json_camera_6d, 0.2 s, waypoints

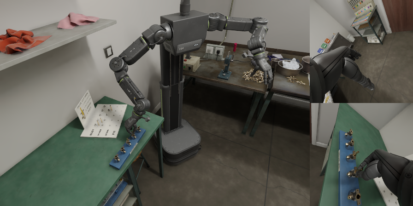R -139 182 1050, 6 75 66, -90 33 -29, 0, tips 13 30 104, 14 46 105, 6 36 57, -8 35 50, -18 34 46. L 611 -142 1000, 6 77 64, -44 -55 71, 81, tips 13 10 103, 18 -89 104, 3 -90 105, -11 -90 102, -24 -88 86. Base. Camera 880, -6 -77 -64
{"right": {"position": [-0.139, 0.182, 1.050], "rotation": [0.433, 0.572, -0.697, -0.899, 0.329, -0.288], "gripper": 0.000, "thumb": [0.013, 0.030, 0.104], "index": [0.014, 0.046, 0.105], "middle": [0.006, 0.036, 0.057], "ring": [-0.008, 0.035, 0.050], "little": [-0.018, 0.034, 0.046]}, "left": {"position": [0.611, -0.142, 1.000], "rotation": [-0.898, 0.321, -0.301, -0.435, -0.554, 0.710], "gripper": 0.081, "thumb": [0.013, 0.010, 0.103], "index": [0.018, -0.089, 0.104], "middle": [0.003, -0.090, 0.105], "ring": [-0.011, -0.090, 0.102], "little": [-0.024, -0.088, 0.086]}, "base": [0.000, 0.000, 0.000]}

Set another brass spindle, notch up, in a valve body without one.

{"right": {"position": [-0.140, 0.181, 1.051], "rotation": [0.433, 0.572, -0.697, -0.899, 0.330, -0.288], "gripper": 0.000, "thumb": [0.013, 0.036, 0.102], "index": [0.014, 0.041, 0.104], "middle": [0.006, 0.036, 0.057], "ring": [-0.008, 0.035, 0.050], "little": [-0.018, 0.034, 0.046]}, "left": {"position": [0.611, -0.142, 1.000], "rotation": [-0.898, 0.320, -0.301, -0.435, -0.553, 0.710], "gripper": 0.081, "thumb": [0.013, 0.010, 0.103], "index": [0.018, -0.089, 0.104], "middle": [0.003, -0.090, 0.105], "ring": [-0.011, -0.090, 0.102], "little": [-0.024, -0.088, 0.086]}, "base": [0.000, 0.000, 0.000]}
